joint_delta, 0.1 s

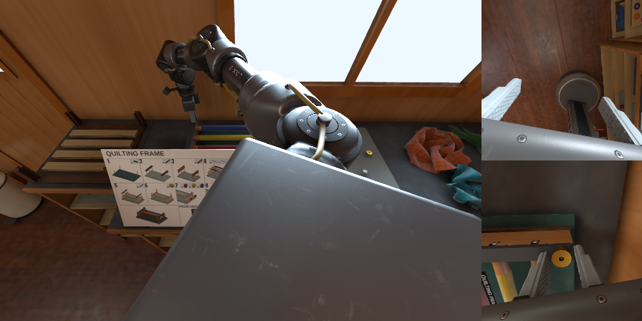R joints 90 42 -127 40 -64 27 -123, 583 -593 130, 0 0 -100, 60 -80 0, 35. L joints 135 33 -130 93 -76 36 142, 539 333 417, 0 0 -100, 0 -100 0, 110. Torso joints 863. Base. Head -64 53. Camera 83 -67 701, 26 -55 -80, -90 -44 0

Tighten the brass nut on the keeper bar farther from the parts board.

R500502500502501500468500 B500500500
